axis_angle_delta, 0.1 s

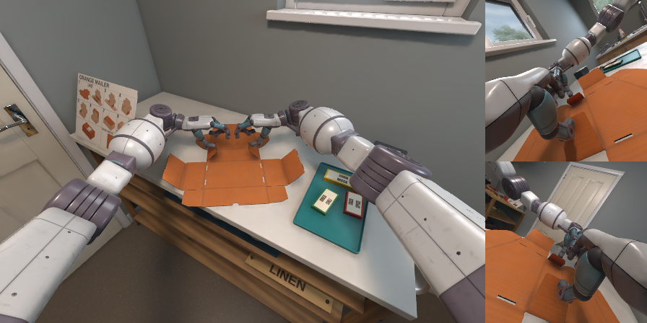R 895 -43 956, -1 59 -81, -2 81 59, 36, tips 22 20 142, 23 98 145, 8 54 93. L 890 63 957, 2 -59 -81, -2 81 -59, 36, tips 22 -20 143, 22 -99 145, 8 -54 93. Base. Head -2 42. Camera 192 -3 1465, 75 -3 -67, -4 -100 0

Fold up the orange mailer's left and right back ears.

right position: 0.0 0.4 -2.4; rotation: -0.99 0.13 0.11 0.1; gripper: 3.7; thumb: 0.0 -0.1 0.1; index: 0.0 0.0 0.0; middle: 0.0 0.0 0.0
left position: 0.0 -0.4 -2.4; rotation: 0.98 -0.09 0.16 0.1; gripper: 3.8; thumb: 0.1 0.2 0.1; middle: 0.0 0.0 0.0
base: 0.0 0.0 0.0
